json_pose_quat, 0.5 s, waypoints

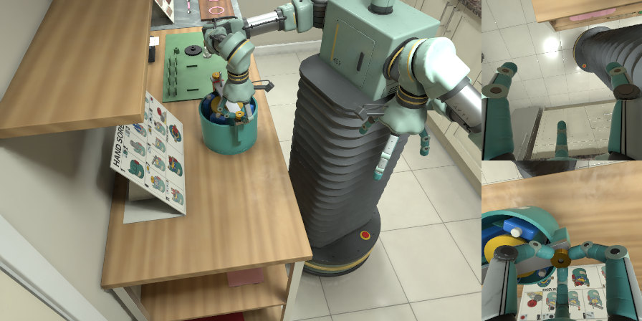R 452 -61 1057, -1 -2 -100, 84 53 -2, 24, tips 0 -21 132, 17 9 131, -16 11 131. L 276 347 1188, 0 0 -100, 1 -100 0, 142, tips 0 82 147, 71 -41 147, -71 -41 147. Base. Camera 821 672 1780, -30 -59 -75, -88 47 -3
{"right": {"position": [0.452, -0.061, 1.057], "rotation": [0.001, -0.482, -0.876, 0.010], "gripper": 0.024, "thumb": [0.000, -0.021, 0.132], "index": [0.017, 0.009, 0.131], "middle": [-0.016, 0.011, 0.131]}, "left": {"position": [0.276, 0.347, 1.188], "rotation": [0.001, 1.000, 0.003, -0.002], "gripper": 0.142, "thumb": [0.000, 0.082, 0.147], "index": [0.071, -0.041, 0.147], "middle": [-0.071, -0.041, 0.147]}, "base": [0.000, 0.000, 0.000]}

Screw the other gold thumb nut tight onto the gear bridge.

{"right": {"position": [0.452, -0.061, 1.056], "rotation": [-0.003, -0.103, -0.995, -0.002], "gripper": 0.029, "thumb": [0.000, -0.023, 0.132], "index": [0.019, 0.011, 0.131], "middle": [-0.018, 0.012, 0.131]}, "left": {"rotation": [0.000, 1.000, 0.003, -0.001]}}
